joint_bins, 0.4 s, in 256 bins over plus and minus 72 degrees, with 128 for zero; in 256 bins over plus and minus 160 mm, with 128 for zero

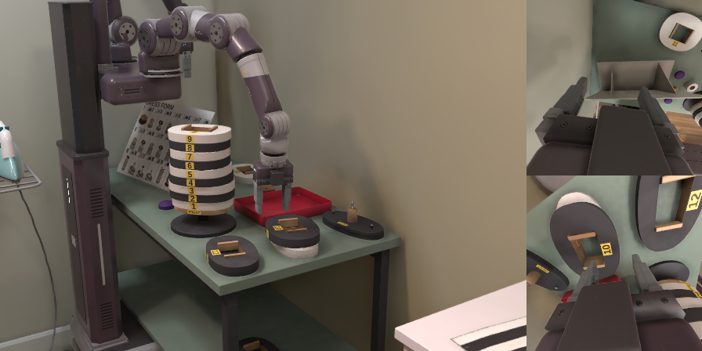R joints 77 75 8 68 5 35 24, 176 -631 829, 2 11 -99, -97 25 0, 63. L joints 10 -18 51 113 0 34 -10, 301 231 1080, -1 0 -100, 0 -100 0, 94. Torso joints 822. Base. Camera -611 -1939 1366, 48 83 -28, 86 -51 -1

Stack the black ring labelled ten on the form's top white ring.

128 135 127 121 128 129 130 171 128 128 128 128 128 128 128 255 128 128 128 128
